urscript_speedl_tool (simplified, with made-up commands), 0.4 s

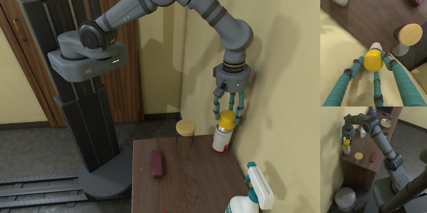R 250 475 539, 13 99 1, -99 13 -2, 64. Base. Camera 667, -1 62 78, 100 1 0

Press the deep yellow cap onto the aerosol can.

speedl(in_tool([0.000, 0.008, 0.055, 0.02, 0.00, 0.00]), a=5)
rq_move(147)
set_base([0.000, 0.000, 0.000])
